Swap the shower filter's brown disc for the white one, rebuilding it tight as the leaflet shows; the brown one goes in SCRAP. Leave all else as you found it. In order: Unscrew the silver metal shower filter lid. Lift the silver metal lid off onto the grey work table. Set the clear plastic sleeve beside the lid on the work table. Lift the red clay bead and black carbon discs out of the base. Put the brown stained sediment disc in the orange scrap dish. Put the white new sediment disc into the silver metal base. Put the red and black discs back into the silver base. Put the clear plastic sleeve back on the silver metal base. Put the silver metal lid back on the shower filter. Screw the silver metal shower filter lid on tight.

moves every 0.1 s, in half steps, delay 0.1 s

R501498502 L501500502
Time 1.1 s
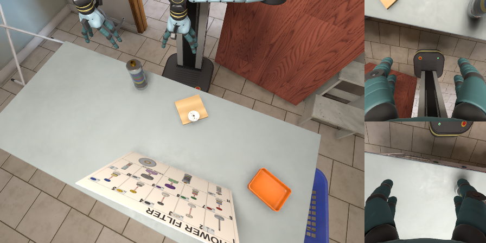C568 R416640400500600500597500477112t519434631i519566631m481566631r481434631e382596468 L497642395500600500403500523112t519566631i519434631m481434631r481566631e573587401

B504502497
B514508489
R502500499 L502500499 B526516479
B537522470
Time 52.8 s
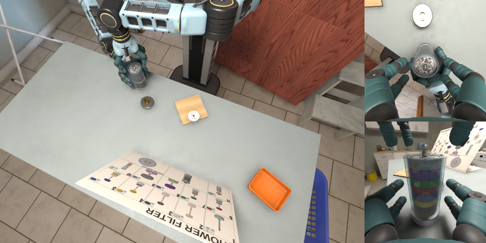C568 R449665371566507425425500434075t519454631i519545631m481546631r481454631e388619472 L450644370500600500404500472064t519540631i519460631m481460631r481540631e527588364

L504536501
hold
hold
hold
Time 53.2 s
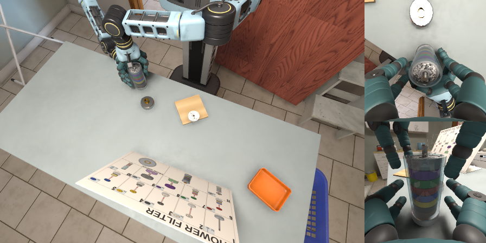C568 R449665371566507425425500434075t519454631i519545631m481546631r481454631e388619472 L450651370500600500404500473064t519540631i519460631m481460631r481540631e526591363

hold
Lt500496500i500504500m500504500r500496500
Lt500488500i500512500m500512500r500488500
Lt500488500i500512500m500512500r500488500
Lt500488500i500512500m500512500r500488500
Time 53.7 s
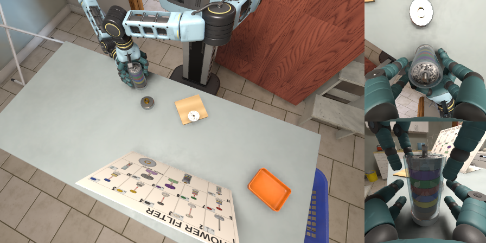C568 R449665371566507425425500434075t519454631i519545631m481546631r481454631e388619472 L450651370500600500404500473057t519536631i519463631m481463631r481537631e526592363

Lt500499500i500501500m500501500r500499500
Lt500498499i500505499m500506499r500495499
Lt500494498i500511497m500512497r500489497
Lt500492498i500513497m500514497r500486497
Lr500487497
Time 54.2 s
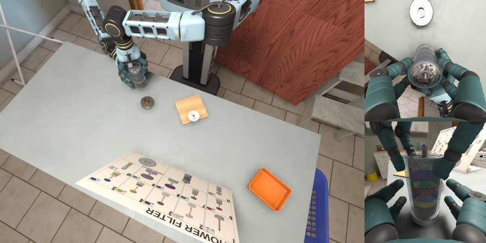C568 R449665371566507425425500434075t519454631i519545631m481546631r481454631e388619472 L450651370500600500404500473044t519529630i519470631m481469631r481531631e526592363

L502492501
L504482501
L504464501
L504446501
L504434501
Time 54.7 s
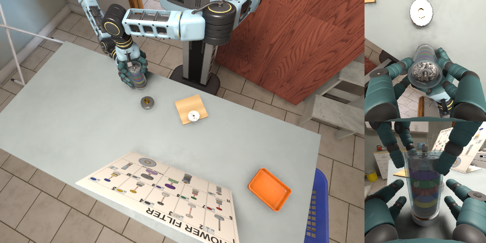C568 R449665371566507425425500434075t519454631i519545631m481546631r481454631e388619472 L450649370500600500404500473043t519529630i519470631m481469631r481531631e527591364

L502428501
L503424503
L504424501
L504424501
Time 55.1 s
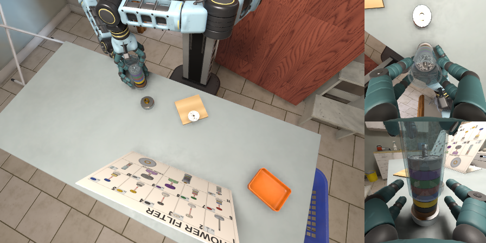C568 R449665371566507425425500434075t519454631i519545631m481546631r481454631e388619472 L450639370500600500404500472043t519529630i519470631m481469631r481531631e527586365

L504424501
L501424502500502500500
L504428501500506500500
L510440492500512500500
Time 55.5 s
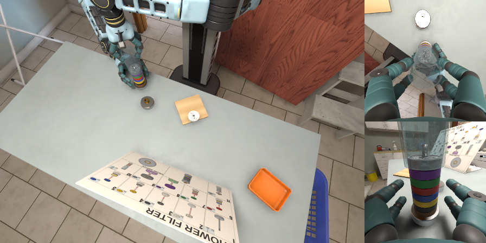C568 R449665371566507425425500434075t519454631i519545631m481546631r481454631e388619472 L450627370500600500404500473043t519529630i519470631m481469631r481531631e526581366

L518458480500516500500
L531480461500526500500
L544500443500536500500
L557516424500542500500
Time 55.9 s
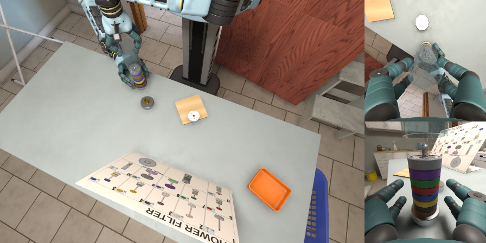C568 R449665372566507425425500434075t519454631i519545631m481546631r481454631e388619472 L452619368500600500402500481043t519529630i519470631m481469631r481531631e528578367

L567526410500546500500
L572532401500548500500
L574536400500550500500
L568538406500550500500
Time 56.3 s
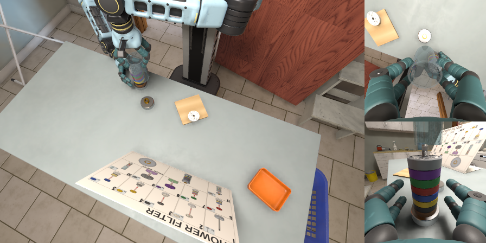C568 R449665371566508425425500434075t519454631i519545631m481546631r481454631e388619472 L462623352500600500400500508043t519529630i519470631m481469631r481531631e539583359

L564538415500550500500
L557544424498544499500
L553554431498538499500
L544568443498532499500
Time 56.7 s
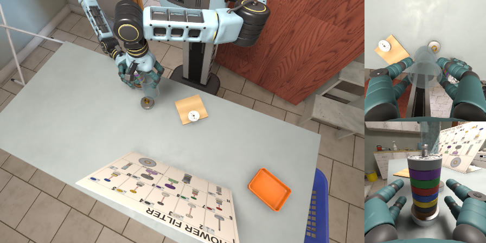C568 R449665371566508425425500434075t519454631i519545631m481546631r481454631e388619472 L471629340500600501405499531043t519529630i519470631m481469631r481531631e545586356

L534580457500528500500
L521586475500520500500
L514588487
L507584496
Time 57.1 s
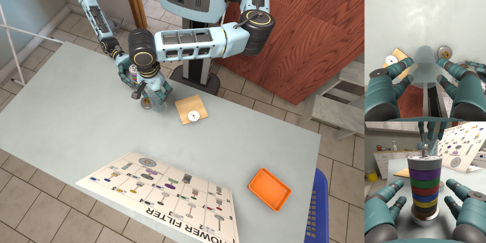C568 R449665371566508425425500434075t519454631i519545631m481546631r481454631e388619472 L476641332500600501411500546043t519529630i519470631m481469631r481531631e550592354

L504578499
L504562501
L502544501
L502524501
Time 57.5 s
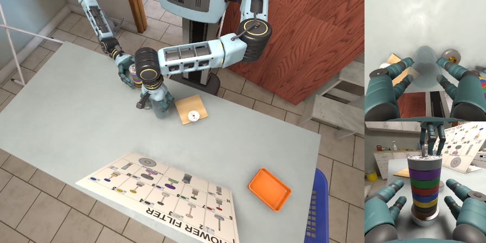C568 R449665371566508425425500434075t519454631i519545631m481546631r481454631e388619472 L477654331500600501412500548043t519529630i519470631m481469631r481531631e551598353

hold
hold
hold
Rt500510500i500490500m500490500r500509500 Lt500496500i500507499m500508499r500492499
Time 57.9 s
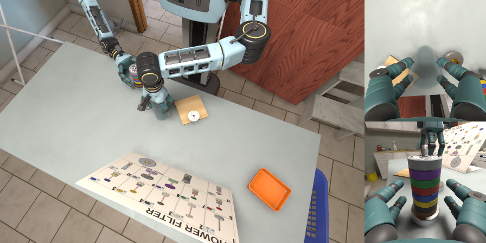C568 R449665372566507425425500434075t519454631i519545631m481546631r481454631e388619472 L477656331500600500412500548043t519529630i519470631m481469631r481531631e551599353

R504500501t500513500i500488500m500488500r500512500 Lt500499500i500501500m500501500r500499500
Rt500512500i500488500m500488500r500512500 Lt500502500i500498500m500498500r500502500
Rt500512500i500488500m500488500r500512500 Lt500504500i500496500m500496500r500504500
Rt500512500i500488500m500488500r500512500 Lt500508500i500493500m500493500r500507500
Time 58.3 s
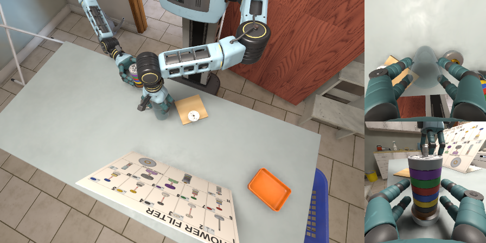C568 R449665372566507425425500434052t519466631i519534631m481535631r481465631e388619472 L477656331500600500412500548046t519531631i519468631m481467631r481532631e551599353

Rt500510500i500489500m500488500r500512500 Lt500508500i500492500m500493500r500507500
Rt500502499i500495499m500496499r500504499 Lt500505500i500495500m500496500r500504500
Rt500505498i500487497m500490497r500509497
Rt500509497i500482495m500484496r500515496
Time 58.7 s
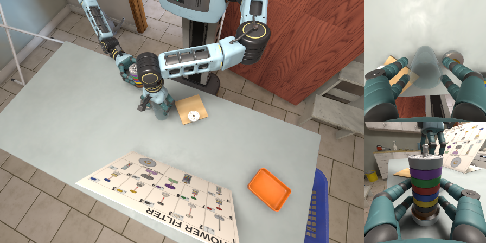C568 R449666372566508425425500434044t519471631i519531632m481531632r481470632e388619472 L477657331500600500412500548060t519538631i519462631m481462631r481538631e551599353

hold
R502496501i500484496 L503496503
R502488501 L503484503
R502474501m500486497 L503470505499502502500e504482501
R502456501 L502456509497504503500
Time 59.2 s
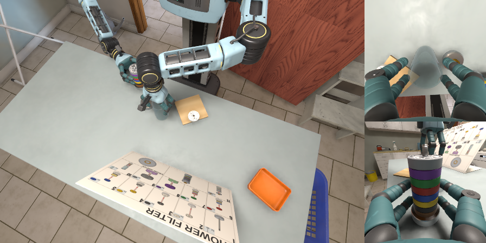C568 R449665371566508425425500434043t519471631i519530631m481530631r481470631e388619472 L477656331500600500412500548060t519538631i519462631m481462631r481538631e551599353

R503442503 L499450520492510506500
R503434503 L496456540485520510500
R503430503 L493466558478528513500
R504430501 L494474571475532516500
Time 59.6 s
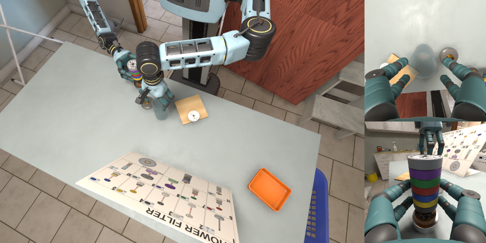C568 R449658371566508425425500434043t519471631i519530631m481530631r481470631e387616474 L476649334497600497414499552060t519538631i519462631m481462631r481538631e553595353

R504430501 L492482577474534520500
R502430501 L492488577475536522500
R502430501 L493492575477536523500
R502430501498502499500 L493496575479536524500
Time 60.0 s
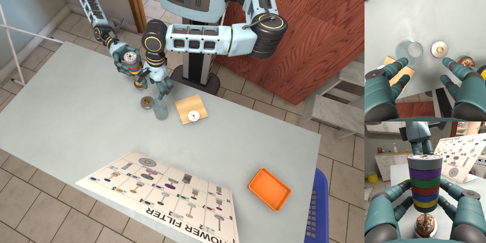C568 R449647371566508425425500434043t519471631i519530631m481530631r481470631e387611478 L474646345486598484425500566060t519538631i519462631m481462631r481538631e559593353

R499434504498504499500 L493500575479536525500
R485446509500506500500 L493504575481536526500
R465458516500510500500 L493508575482536528500
R433472526500518500500 L493514575482536528500
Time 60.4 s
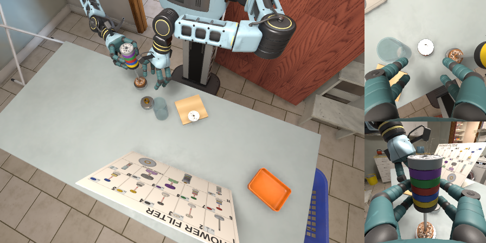C568 R448637372564508424424500435043t519471631i519530631m481530631r481470631e387608482 L473646356469592477439500580060t519538631i519462631m481462631r481538631e564593353

R406482535498524499500 L489520572484536529500
R385490542498528499500 L485528564486536529500e518526501
R379492545498528499500 L480532553488536530500
R381494543498526499500 L476532537490534529500
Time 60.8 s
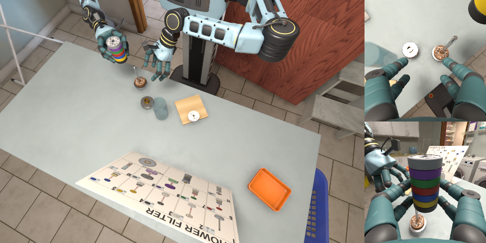C568 R435634376556507417417500444043t519471631i519530631m481530631r481470631e390604493 L470648367451584476456500590060t519538631i519462631m481462631r481538631e568596353

R395494538500524500500 L473534524492532529500
R420496531500518500500 L468536512492532529500
R447498521500512500500 L465538505492532529500
R472498511 L467536502493528525500
